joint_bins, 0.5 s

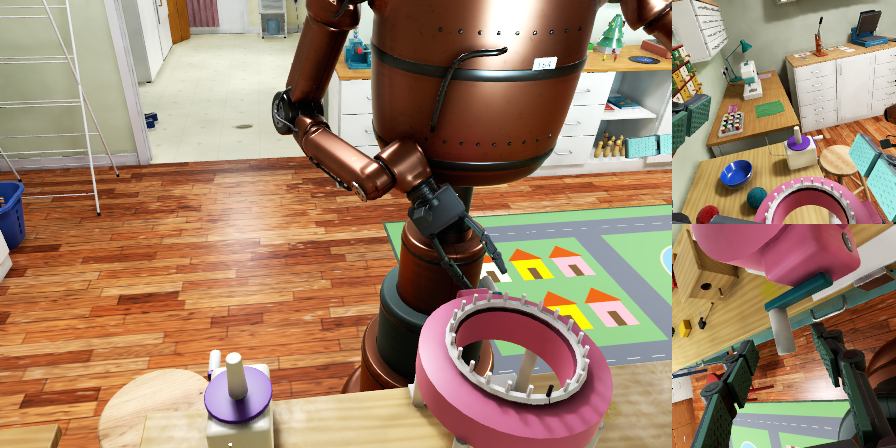R joints -27 20 -25 125 -149 53 23, 276 -13 951, 45 56 -70, 4 -79 -61, 60. L joints 32 42 -14 109 121 -67 105, 515 51 1320, -8 -99 -14, -90 14 -41, 138. Torso joints 628. Camera 1007 -358 1557, -83 7 -55, 8 100 1

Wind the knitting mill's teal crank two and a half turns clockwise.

112 144 135 152 136 129 132 111 128 128 128 128 128 128 128 255 128
